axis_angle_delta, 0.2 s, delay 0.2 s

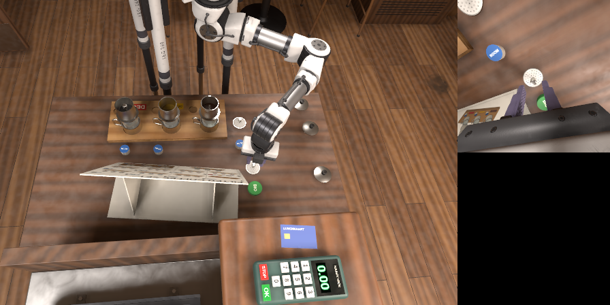R 689 -67 60, 1 0 -100, 64 77 1, 34. Base. Camera 980 -415 973, -35 28 -89, 49 87 7

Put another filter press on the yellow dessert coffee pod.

position: 0.0 -0.2 -3.2; gripper: 2.2
base: 0.0 0.0 0.0
